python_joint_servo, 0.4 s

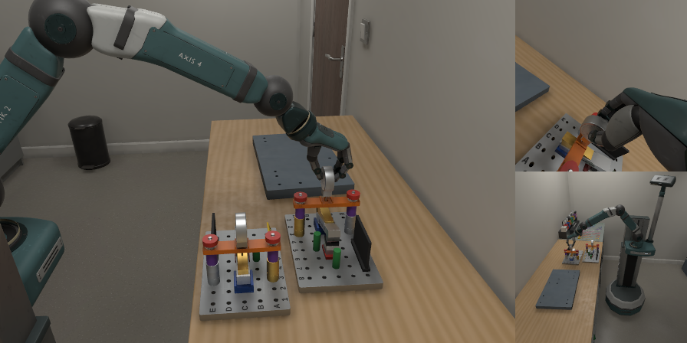R joints 79 34 86 19 13, 217 -660 176, 15 -6 -99, 2 -100 6, 15, tips 16 31 124, 20 61 126, 5 61 126. Torso joints 620. Base. Camera -560 -473 596, 89 -4 -46, -5 -100 -2
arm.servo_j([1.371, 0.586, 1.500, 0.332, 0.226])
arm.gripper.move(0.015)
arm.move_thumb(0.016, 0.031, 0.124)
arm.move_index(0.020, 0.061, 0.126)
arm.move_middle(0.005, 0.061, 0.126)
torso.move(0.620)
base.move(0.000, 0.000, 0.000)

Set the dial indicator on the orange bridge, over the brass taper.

arm.servo_j([1.374, 0.587, 1.499, 0.332, 0.224])
arm.gripper.move(0.000)
arm.move_thumb(0.017, 0.045, 0.120)
arm.move_index(0.020, 0.051, 0.122)
arm.move_middle(0.004, 0.054, 0.123)
